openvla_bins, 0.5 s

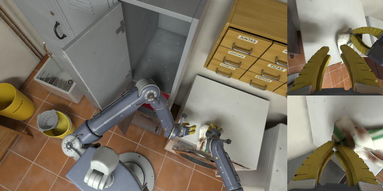R 477 219 1298, 27 -31 91, -31 87 39, 2. L 325 219 1281, 69 2 73, 71 18 -68, 32. Camera 2229, -1 -39 -92

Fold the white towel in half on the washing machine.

124 125 57 94 120 131 0 128 128 128 128 128 128 69
